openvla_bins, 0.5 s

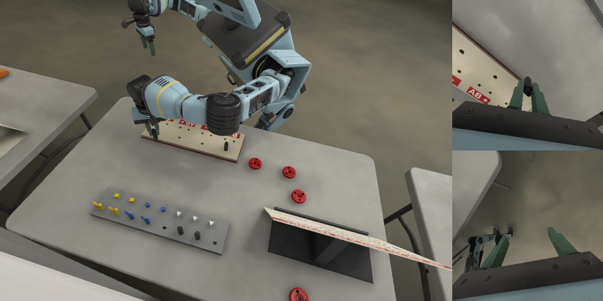R -402 -528 1155, -5 61 79, -61 -64 46, 80. L -289 -74 890, -6 62 78, -97 15 -19, 16. Base. Camera 788, 6 -62 -79

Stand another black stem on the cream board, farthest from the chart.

128 128 128 128 128 128 185 111 90 186 127 128 130 1 128 128 128
